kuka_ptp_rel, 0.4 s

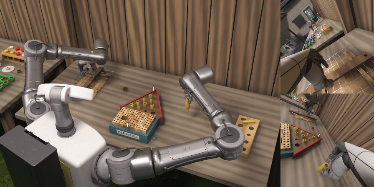R joints 80 65 -59 109 93 -62 10, 661 -156 147, 1 1 -100, 60 80 1, 6, tips 16 34 134, 17 65 135, 7 49 68, -11 46 60. L joints 94 74 -97 101 86 -106 151, 614 483 70, 0 0 -100, 33 -94 0, 25, tips 14 -22 134, 17 -79 136, 6 -47 80, -11 -44 71. Torso joints 583. Base. Camera -511 -834 1188, 62 51 -60, 61 -79 -4

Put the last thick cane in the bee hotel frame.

R: PTP_REL {A1 1.67, A2 -5.83, A3 0.66, A4 6.17, A5 -0.48, A6 -0.27, A7 2.16}
R: GRIP(0.0)
L: GRIP(25.5)
